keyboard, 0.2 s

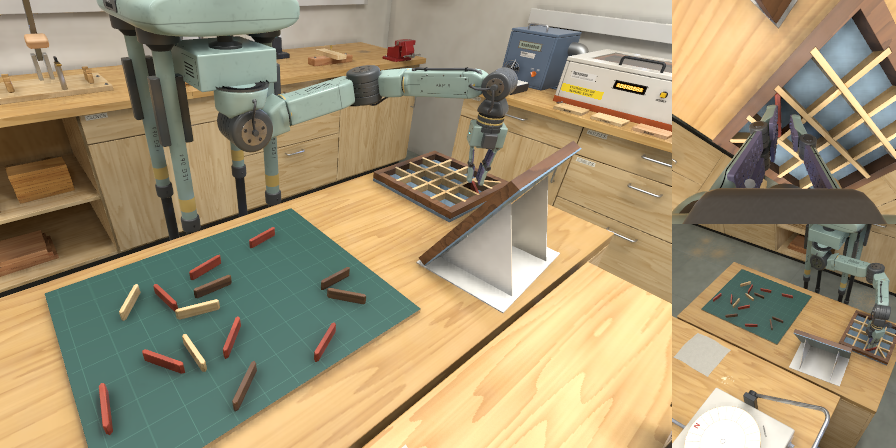R 403 480 999, 1 100 3, -99 0 10, 15. Base. Camera 548, 2 55 84, 100 -4 0

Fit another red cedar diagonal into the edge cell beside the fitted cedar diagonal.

> a32 r9 s16 e2
